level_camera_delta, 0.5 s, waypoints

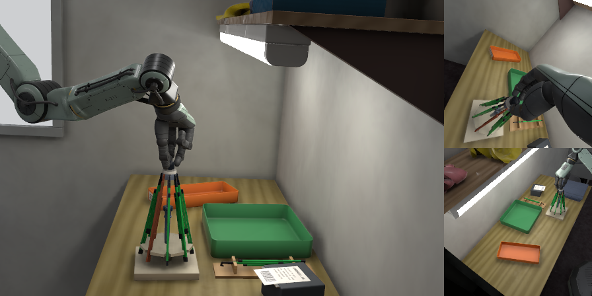R -113 339 1277, 0 100 0, 35 0 94, 20, tips 20 36 149, 31 75 150, 8 76 150, -14 52 67. Base. Camera 634, 1 23 97, 100 -6 0

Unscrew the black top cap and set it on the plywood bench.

R499502501499593500507t500496500i500504500m500503500r500497508 B500500500
